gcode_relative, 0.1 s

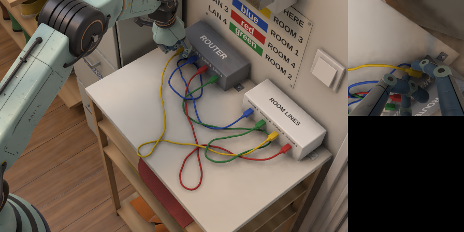R 578 361 41, 19 4 -98, 96 22 20, 31, tips 0 28 102, 18 10 147, -18 10 147. Base. Camera 156 -559 1149, 24 53 -82, 91 -42 0

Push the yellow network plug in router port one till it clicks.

G91 G1 X-0.5 Y-0.5 Z0.3 A0.0 B0.5 C0.1 S30.6
